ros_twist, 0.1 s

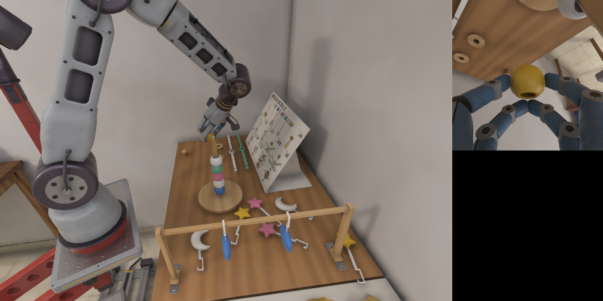R 708 144 993, -29 51 -81, -90 -44 4, 36, tips 18 -26 146, 18 26 146, -18 5 146, -18 -5 145. Base. Camera 457 -575 1382, 35 77 -53, 89 -45 -8

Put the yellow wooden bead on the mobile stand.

twist: {linear: {x: -0.039, y: -0.176, z: 0.196}, angular: {x: 0.12, y: 0.00, z: 0.23}}
gripper: {position: 0.021}
thumb: {thumb_x: 0.000, thumb_y: 0.000, thumb_z: 0.000}
index: {index_x: 0.000, index_y: 0.000, index_z: 0.000}
middle: {middle_x: 0.000, middle_y: 0.000, middle_z: 0.000}
ring: {ring_x: 0.000, ring_y: 0.000, ring_z: 0.000}
cmd_vel: {linear: {x: 0.000, y: 0.000}, angular: {z: 0.00}}
